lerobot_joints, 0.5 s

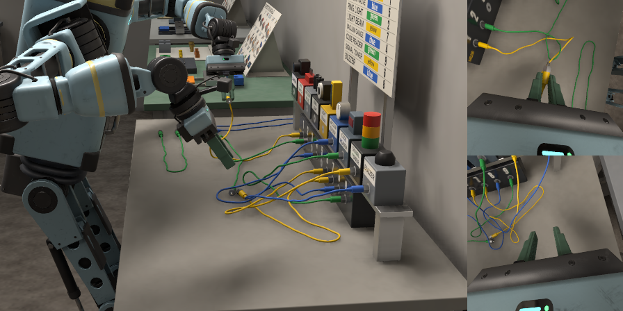R joints 125 115 -106 129 -104 64 15, 344 -519 192, 56 0 -83, 1 -100 1, 33. L joints 108 56 -104 122 -81 49 -25, 396 132 151, 4 -54 -84, -100 -8 0, 13. Torso joints 487. Base. Camera 247 -1784 649, 8 94 -33, 100 -9 0
{"right_j1.pos": 125.3, "right_j2.pos": 115.0, "right_j3.pos": -106.4, "right_j4.pos": 128.6, "right_j5.pos": -104.4, "right_j6.pos": 64.4, "right_j7.pos": 15.3, "right_grip.pos": 30, "left_j1.pos": 108.4, "left_j2.pos": 55.8, "left_j3.pos": -104.1, "left_j4.pos": 122.4, "left_j5.pos": -81.0, "left_j6.pos": 48.7, "left_j7.pos": -24.7, "left_grip.pos": 12, "t1.pos": 486.6, "forward.pos": 0.0, "left.pos": 0.0, "turn_left.pos": 0.0}

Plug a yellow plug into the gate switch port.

{"right_j1.pos": 125.2, "right_j2.pos": 114.9, "right_j3.pos": -106.5, "right_j4.pos": 128.5, "right_j5.pos": -104.4, "right_j6.pos": 64.3, "right_j7.pos": 15.3, "right_grip.pos": 30, "left_j1.pos": 99.8, "left_j2.pos": 53.2, "left_j3.pos": -93.9, "left_j4.pos": 129.3, "left_j5.pos": -117.1, "left_j6.pos": 59.2, "left_j7.pos": 39.2, "left_grip.pos": 0, "t1.pos": 487.0, "forward.pos": 0.1, "left.pos": 0.0, "turn_left.pos": 0.0}
